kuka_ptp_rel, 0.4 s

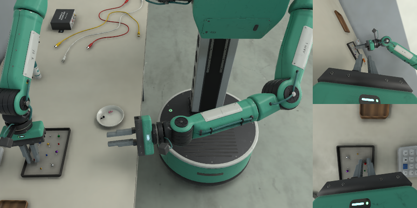R joints -54 115 17 76 -55 44 -23, 590 -660 27, 24 5 -97, 20 -98 0, 13. L joints 52 -14 -73 60 131 -13 149, 564 -413 97, 16 -99 0, -58 -9 81, 18. Torso joints 575. Camera 1078 -269 830, -67 -1 -75, -2 100 0

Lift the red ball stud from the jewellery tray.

R: PTP_REL {A1 -0.68, A2 0.53, A3 -0.13, A4 -0.20, A5 -0.02, A6 -0.17, A7 0.26}
